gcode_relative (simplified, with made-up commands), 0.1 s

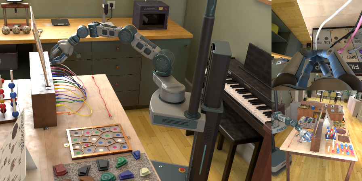R 826 -104 141, 66 28 -69, 18 84 51, 0, tips 0 -11 159, 13 0 158, 0 8 157, -10 0 158. Base. Camera 36 1670 925, 13 -88 -45, -98 -17 7

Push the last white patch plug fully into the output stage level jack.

G91 G1 X0.3 Y0.5 Z0.5 A-0.8 B1.3 C0.0 S0.0
M100 (thumb) 0.0 2.9 -2.0
M100 (index) -3.9 0.0 -4.0
M100 (middle) 0.0 -3.0 -4.0
M100 (ring) 3.0 0.0 -4.0
